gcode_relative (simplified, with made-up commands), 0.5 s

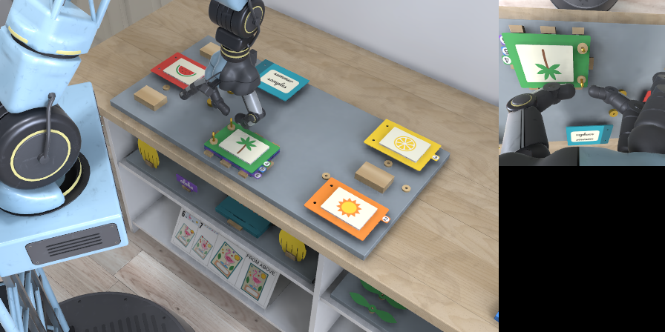R 457 240 66, -5 4 -100, -51 86 6, 21, tips 0 -23 157, 30 122 159, 0 21 160, -30 123 159. Camera 183 -741 973, 21 66 -72, 95 -31 0

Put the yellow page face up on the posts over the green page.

G91 G1 X86.2 Y-43.9 Z13.2 A-0.3 B-0.4 C-22.0 S59.2
M100 (thumb) 0.0 -15.7 9.8
M100 (middle) 0.0 16.5 10.0
M100 (ring) 0.0 0.5 -1.0
